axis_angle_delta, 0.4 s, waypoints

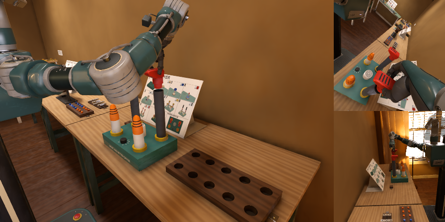R 466 -290 361, 0 0 -100, -1 100 0, 31, tips 15 23 124, 24 68 125, 6 68 125, -10 43 56, -22 42 51. Base. Camera 1 -892 498, 60 71 -37, 75 -66 -5

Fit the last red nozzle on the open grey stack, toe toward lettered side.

position: 0.1 0.2 -0.6; rotation: -0.36 -0.93 0.01 0.4; gripper: 1.6; thumb: 0.2 1.9 -0.5; index: -0.1 -0.9 -0.2; middle: 0.0 -0.9 -0.3; ring: 0.0 0.0 0.0; little: 0.1 0.0 0.0
base: 0.0 0.0 0.0
